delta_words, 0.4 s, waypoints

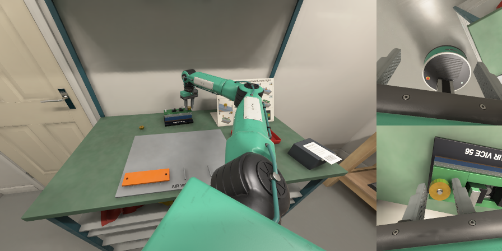R 7 408 780, 0 100 0, -84 0 -54, 37. L -634 181 60, 0 100 0, 53 0 85, 110. Base. Head -58 36. Camera 508, 0 59 81, 100 0 0

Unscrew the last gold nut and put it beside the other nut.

R left 1 tipaway 1 cw 52 L right 0 tipaway 0 B500500500
